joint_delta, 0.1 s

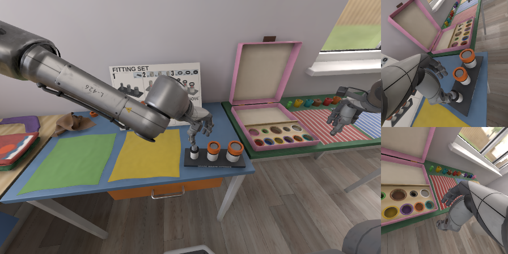R joints 115 122 -112 114 -110 72 -119, 442 -581 907, 0 0 -100, 71 -71 0, 50, tips 13 17 134, 25 84 135, 7 84 135, -11 44 71. L joints 112 42 -103 132 52 -44 86, 479 -96 884, 0 -1 -100, -64 77 -1, 51, tips 13 -18 134, 26 -85 136, 7 -85 135, -11 -43 71. Torso joints 543. Base. Head -8 42. Camera 137 -14 1249, 74 -10 -67, -14 -99 0

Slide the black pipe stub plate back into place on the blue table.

R499500498500499498501501t500499500m501500500r500500500 L498499498522485432587501t500500500i500500500m500500500r500500500 T502 B500500500 E501500
